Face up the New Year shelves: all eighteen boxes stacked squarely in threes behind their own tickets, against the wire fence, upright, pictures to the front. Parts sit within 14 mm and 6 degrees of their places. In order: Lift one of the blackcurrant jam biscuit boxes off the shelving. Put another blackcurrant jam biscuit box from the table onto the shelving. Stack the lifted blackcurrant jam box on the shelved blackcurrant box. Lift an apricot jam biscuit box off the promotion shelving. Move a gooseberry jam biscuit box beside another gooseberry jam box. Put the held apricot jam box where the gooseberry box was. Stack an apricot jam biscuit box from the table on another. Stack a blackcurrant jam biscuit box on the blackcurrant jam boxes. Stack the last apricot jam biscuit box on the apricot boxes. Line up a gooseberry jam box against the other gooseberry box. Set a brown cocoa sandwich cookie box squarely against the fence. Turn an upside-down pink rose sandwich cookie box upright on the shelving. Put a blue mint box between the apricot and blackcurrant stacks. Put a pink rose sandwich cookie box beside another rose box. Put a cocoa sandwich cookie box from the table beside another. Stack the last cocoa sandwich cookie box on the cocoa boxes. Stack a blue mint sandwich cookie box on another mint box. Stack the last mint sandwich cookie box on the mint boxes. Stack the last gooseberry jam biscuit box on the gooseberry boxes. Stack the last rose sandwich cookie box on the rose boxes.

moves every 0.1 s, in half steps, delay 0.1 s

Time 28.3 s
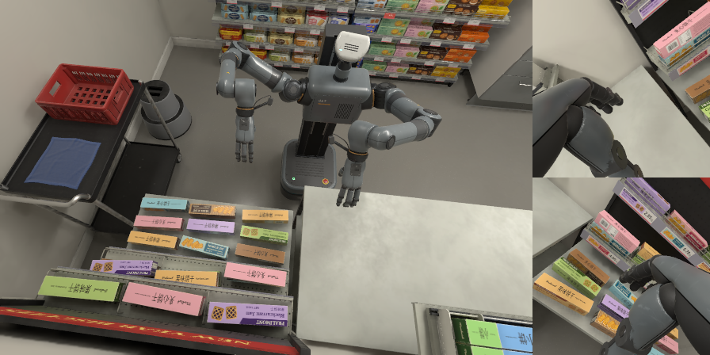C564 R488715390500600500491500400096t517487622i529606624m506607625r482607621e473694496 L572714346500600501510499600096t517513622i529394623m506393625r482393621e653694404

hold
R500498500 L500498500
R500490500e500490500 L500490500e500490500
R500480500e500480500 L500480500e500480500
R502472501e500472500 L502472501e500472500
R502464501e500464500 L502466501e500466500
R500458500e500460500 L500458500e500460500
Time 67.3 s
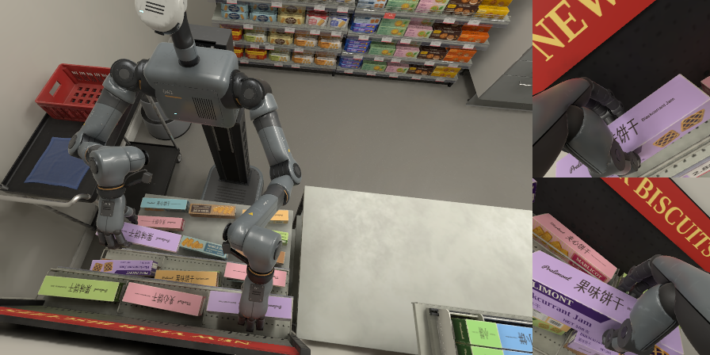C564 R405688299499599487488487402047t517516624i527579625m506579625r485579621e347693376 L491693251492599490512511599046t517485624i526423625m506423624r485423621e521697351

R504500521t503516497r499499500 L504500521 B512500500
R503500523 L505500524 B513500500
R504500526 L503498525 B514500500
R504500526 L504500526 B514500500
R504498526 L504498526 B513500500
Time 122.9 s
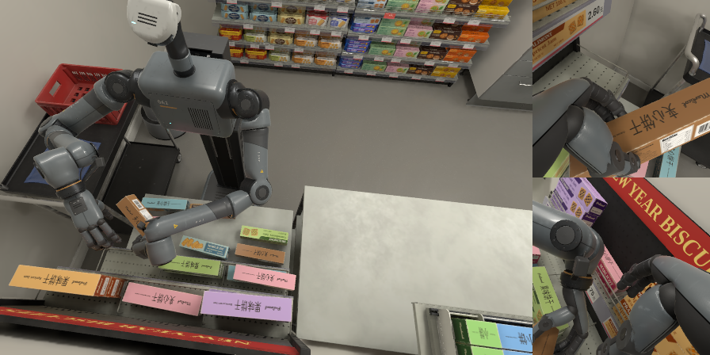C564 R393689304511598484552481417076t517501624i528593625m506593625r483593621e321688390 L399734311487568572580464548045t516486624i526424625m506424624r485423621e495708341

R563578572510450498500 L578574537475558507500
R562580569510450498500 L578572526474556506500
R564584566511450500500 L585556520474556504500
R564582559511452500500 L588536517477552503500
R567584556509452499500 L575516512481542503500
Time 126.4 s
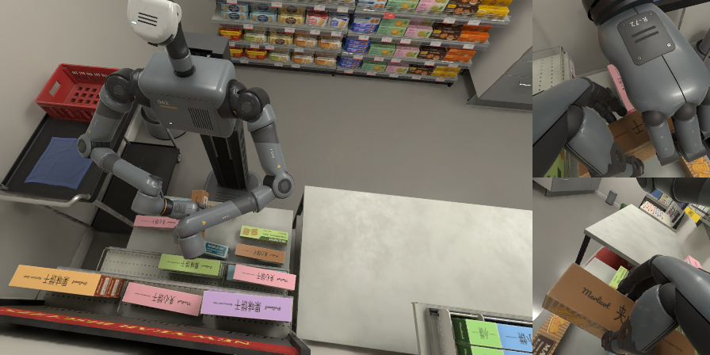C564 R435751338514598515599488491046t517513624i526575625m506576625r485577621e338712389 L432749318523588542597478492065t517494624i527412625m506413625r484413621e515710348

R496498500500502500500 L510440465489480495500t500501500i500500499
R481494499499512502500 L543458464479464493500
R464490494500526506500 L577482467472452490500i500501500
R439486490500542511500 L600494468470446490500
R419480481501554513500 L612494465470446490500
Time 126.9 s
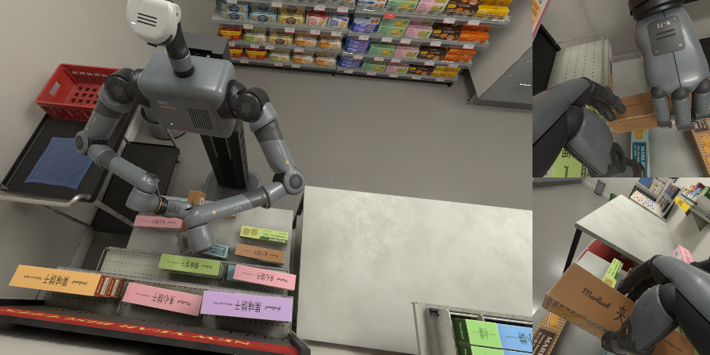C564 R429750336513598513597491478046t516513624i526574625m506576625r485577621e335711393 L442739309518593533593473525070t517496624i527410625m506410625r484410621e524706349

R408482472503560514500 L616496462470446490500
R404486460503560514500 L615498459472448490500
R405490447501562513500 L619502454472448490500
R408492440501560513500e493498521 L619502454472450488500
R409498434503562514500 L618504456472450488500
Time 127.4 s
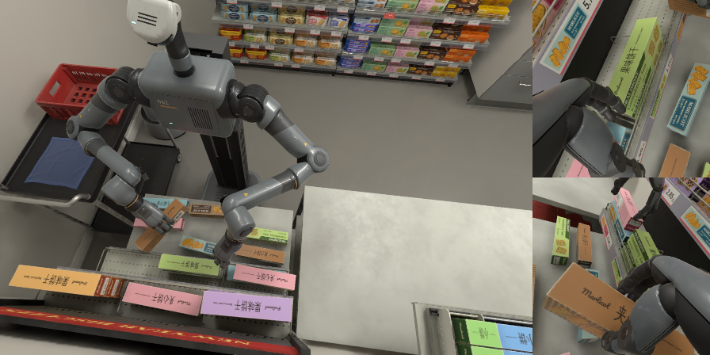C564 R404746326506599509571502429046t517513624i526574625m506576625r485577621e326706405 L473739297514598515565480573070t517496624i527410625m506410625r484410621e546701367

R413502427503562514500 L616504455472450488500
R418506420503562514500 L613508454472450488500
R427508415502562512500 L605510457474454489500
R443512409501562509500 L581510467482464492500
R461516408501560507500 L555508477487476495500
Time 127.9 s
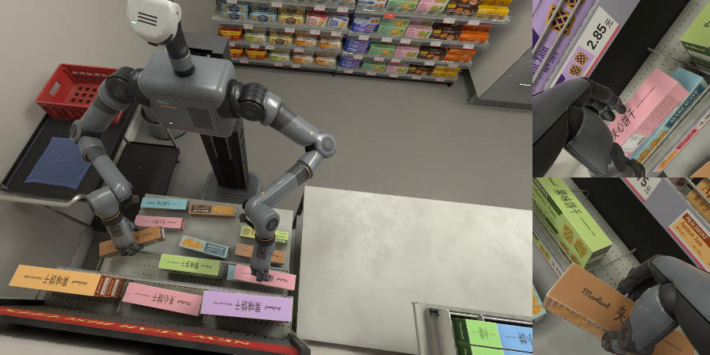C564 R382747305501599511520510402046t516513624i526574625m506576625r485577621e329709402 L503740284520598498525497597070t517496624i527410625m506410625r484410621e554699380

R478516424502548505500 L527506487493488495500
R490512446501532503500 L508502497
R496506472499516502500
L498498504500500500500
hold
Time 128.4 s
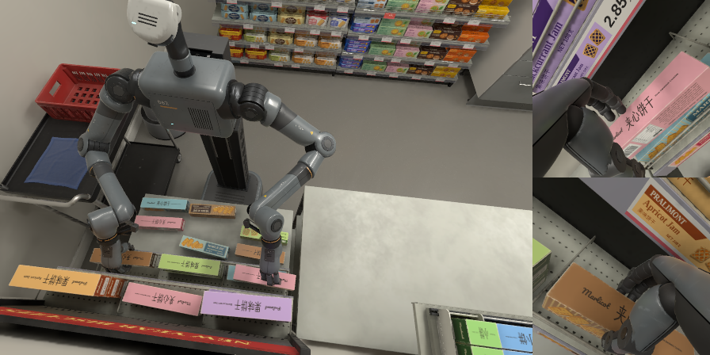C564 R377750290502599512487512402046t517513624i526574625m506576625r485577621e338712389 L509741282522597496518500598070t517496624i527410625m506410625r484410621e554700382

R502498501
R503502499 L500502496
R504516502496502500500 L499508482
R503530503491504501500 L497514471
R503540503493504501500 L496524464
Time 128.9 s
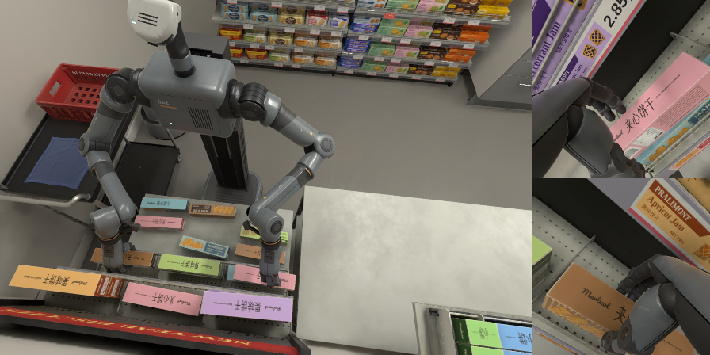C564 R378753291502600509486509401046t517513624i526574625m506576625r485577621e338713390 L508742280522597496517500598070t517496624i527410625m506410625r484410621e553700381

R502542501498504499500 L496530464
R503540499504504500500 L497536475499500502500
R500534500509502499500 L499538491t500498500i500502500m500503500r500502500
R501526503507500499500 L501536498t500493500i499507500m500508500r501508500
R500518504504500500500t501513499i500494499m500495499 L499530502t500489500i499511500m500512500r501512500
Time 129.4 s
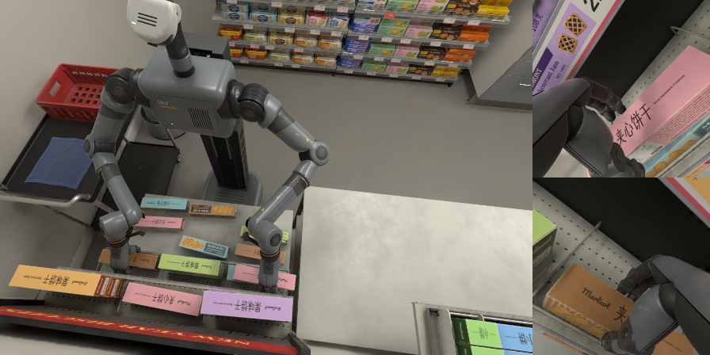C564 R378763291502599511484511402046t517513624i526574625m506576625r485577621e341716392 L508751273522598496517500598068t517496624i527411625m506411625r484411621e549704376

R500508504t500504500i500498500m500498500r500499500 L500518500t500489500i499511500m500512500r501512500
R499498502t500499500i500501500m500501500r500501500 L500506496t500490500i499511500m500511500r501510500
R501496503t500499500i500501500m500501500r500502500 Lt500501500i500501500m500502500r500505500
R500494504t500499500i500502500m500502500r500503500 Lt500496499i500501499m500500499r500501500
R500480504t500498500i500502500m500502500r500503500 Lt501488499i500503499m500500499r500501500
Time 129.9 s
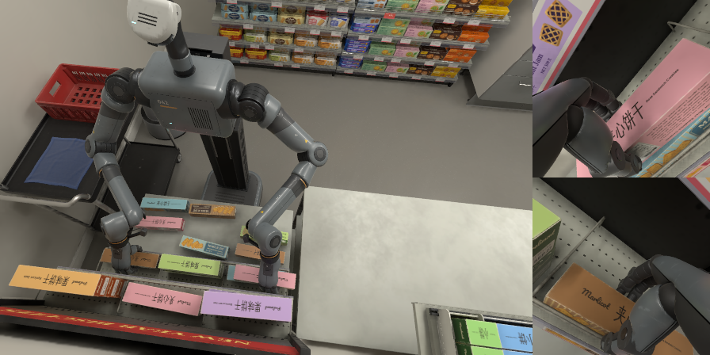C564 R378765292502599512484513402050t516510624i526576625m506578625r485579621e341716392 L507754273522598496518500598049t517489624i526423625m506423625r485424621e548706376

R501462503t500495500i501507500m500507500r500505500e487486495 L500496500t501483498i499507499m500503499r500502499
R502444505499498497500t500493500i501512500m500511499r499508500 L499478502500500504500t501485498r500502499
R507436514494494493500t501500500i501506500m500504500r500502500 L498458510497502507500t501484498i499511499m500507499
R518452525481484483500t500498500i501506500m500505500r500505500 L483450545483508499500
R532472537470472474500t500495500i501506500m500506500r499507500 L463452584467514486500
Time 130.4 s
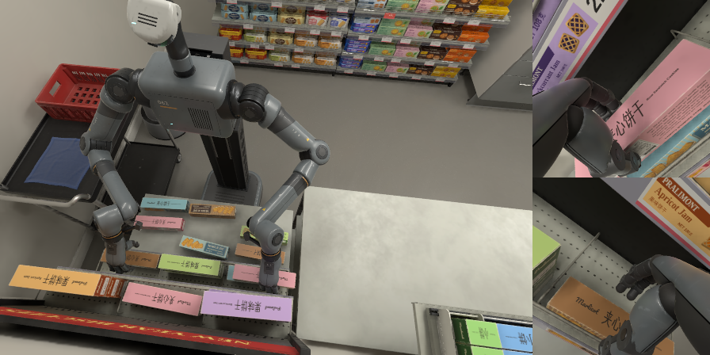C564 R380752293506599509487509401064t517506624i527587625m506587625r484585621e338714392 L507749274519598493519503598045t517485624i526423625m506423625r485424621e549705377

R545482553468460474500t500494500 L443468606460516477500t500484498r500501500
R554486564472452478500 L430488610462516471500
R555494564490448483500 L422508604464514468500
R552500563508444490500 L419518596465514464500
R547500559524444495500 L415520595468512463500
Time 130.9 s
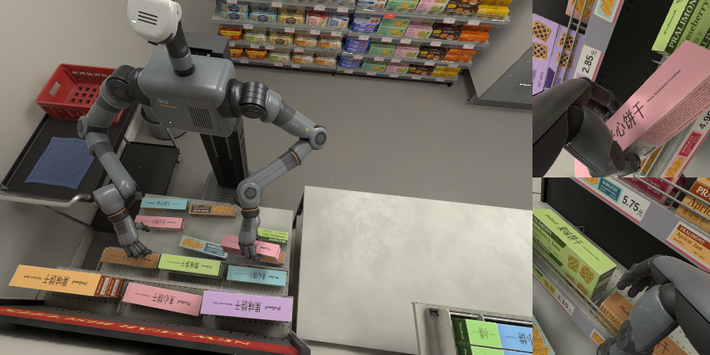C564 R393748308526597496527489404076t517501624i528593625m506593625r483593621e330713411 L491744300538582458536529589045t516486624i526424625m506424625r485424621e551709399

R540500554533448499500 L414516596470512464500e466538525
R534502549538454498500 L415512599472514464500e469534517
R530502547542456498500 L417510600472514464500e464532518
R529502545546456498500 L420510599469516465500e463532517
R526502541548458499500 L418512598466518466500e462530512
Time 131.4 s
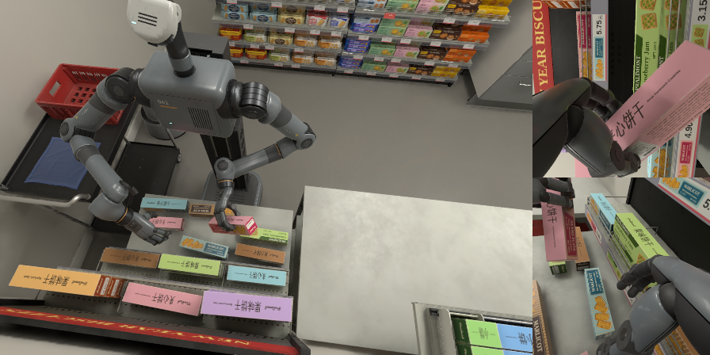C564 R403749324520591537566515427076t517500624i528593625m506593625r483593621e325702399 L470746325554551433557537574045t516486624i526424625m506424625r485424621e542719407

R526502541549460497500 L418516598464520468500t502483498e460530507
R525502539549462497500 L421516597461520469500e459528500
R525504539550462495500 L419516594458522471500
R524504540551462493500 L418516592453524472500
R522506540551466493500 L420516583450524475500
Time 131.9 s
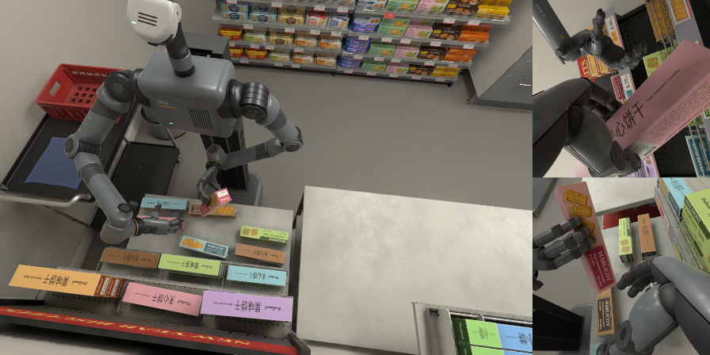C564 R409749336502563577588536468076t517500624i528593625m506593625r483593621e335703381 L448748350548506412579540546045t517486624i526424625m506424625r485424621e531727408

R521506537546468493500 L420514573449522477500
R518504529536474496500e546504463 L418510561446520479500
R513502521525484497500e528492470 L417504548445520481500
R504502510513492499500e511490483 L418500535446518484500
L420496525447516487500
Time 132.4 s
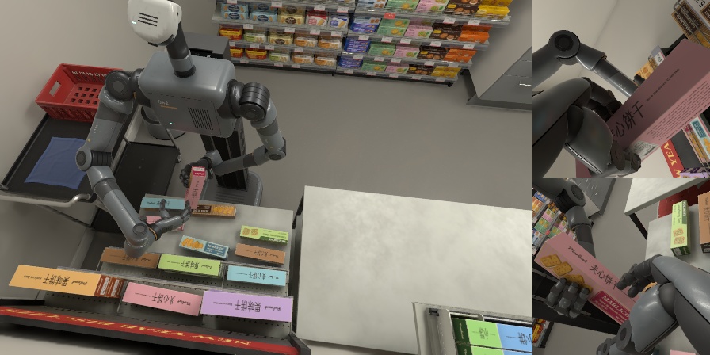C564 R413749345484534593593537502076t517500624i528593625m506593625r483593621e348704370 L425748368528455415592537510045t517486624i526424625m506424625r485424621e514735402

R500500500 L437494515456512490500
L456496507468508493500
L480498502484504496500
L494498500
hold
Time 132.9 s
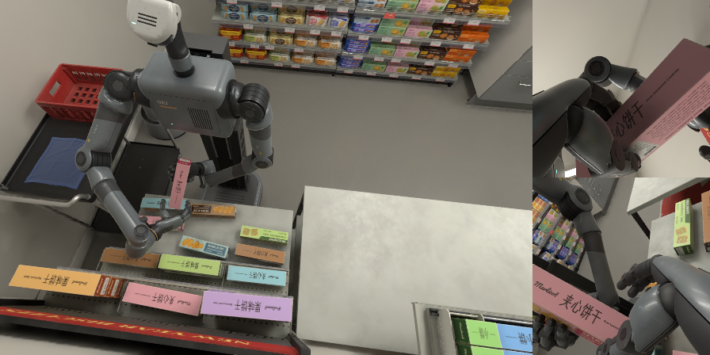C564 R412749345484534593593537503076t517500624i528593625m506593625r483593621e348704369 L413746371518431430595531493045t517486624i526424625m506424625r485424621e501737394

hold
R498510516502502501500
R495520533506504502500
R494522541
R493518543502502501500t500502500i500498500m500497500r500497500
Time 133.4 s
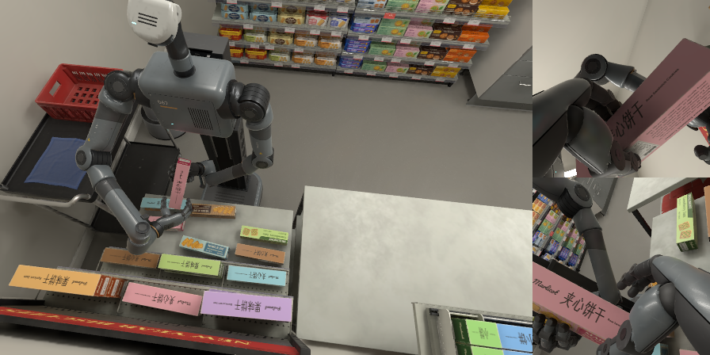C564 R412751349485532594592538502076t517500624i528593625m506593625r483593621e346705372 L413746371518431430595531493045t517486624i526424625m506424625r485424621e501737394

R495514539t500508500i499492500m500492500r501491500
R495512533t500511500i499489500m500488500r501488500
R499506519t500511500i499489500m500488500r501488500
R500502506t500510500i499489500m500488500r501488500
Rt500510500i499490500m500493500r500495500
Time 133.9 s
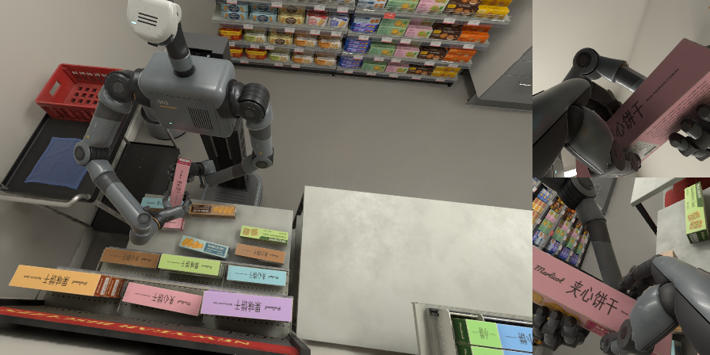C564 R411754357485531594592538502053t517511624i527581625m506580625r484580621e342707378 L413746371518431430595531493045t517486624i526424625m506424625r485424621e501737394

Rt500504500i500495500m500500499r500501500 Lt501488498i500507499m500504499
Rt500501499i500499499m500499499r500499500 Lt500496500i500503500m500501500r500501500
Rt501507499i500496499m500497499 L503498499t499501500i500499500m500499500r500499500
Rt501513498i499492498m500494499 Lt499501500i500499500r500498500
Rt501515498i499491499 L502502501t499501500i500498500m500498500r500497500
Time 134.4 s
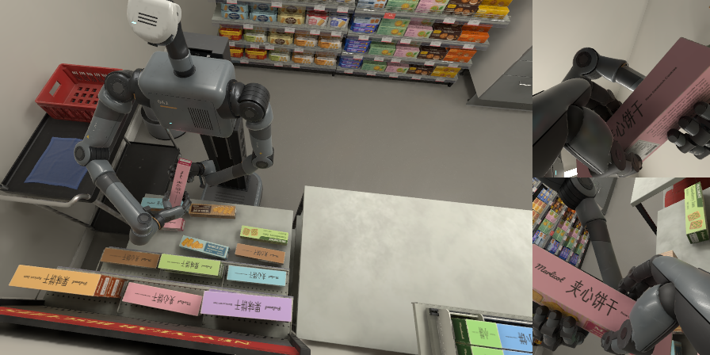C564 R411754357485531594592538502048t517513623i526577625m506578624r485577621e342707378 L413746371518431430595531493048t518487624i526422625m506423625r485423621e501737394

Rt501516498i499490499m500494499r500498499 L503504503t500502500i500498500m500498500r500497500
Rm500493499 L502506505t500505500i501494500m500493500r499494500
L498516516t500510500i501488500m500489500r499489500
Rm500494499 L494530530t500501500i500496500m500497500r500497500
L498548547508500501500t500503500i500496500m500496500r500496500
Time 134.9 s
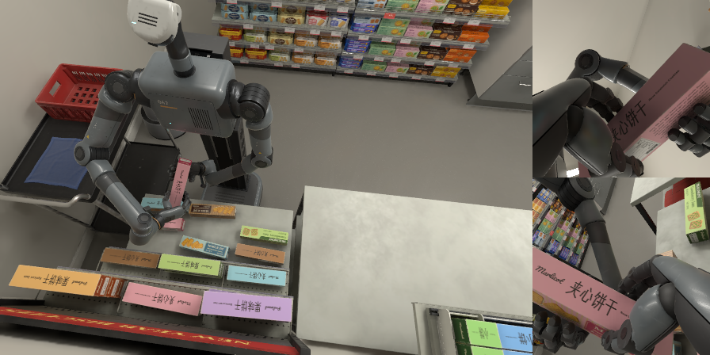C564 R411754357485531594592538502046t517514623i526576625m506576624r485577620e342707378 L413749374518431430595531493064t517494624i527413625m506414625r484414621e500737395

R500496500 L512558555519500506500r500498500
R502486490492506503500 L541554541537500511500t500501500i500499500
R506470476482514508500 L573544517550500515500
R511452459471522512500 L592534493558498518500
R514438445463530515500 L595526475558494518500
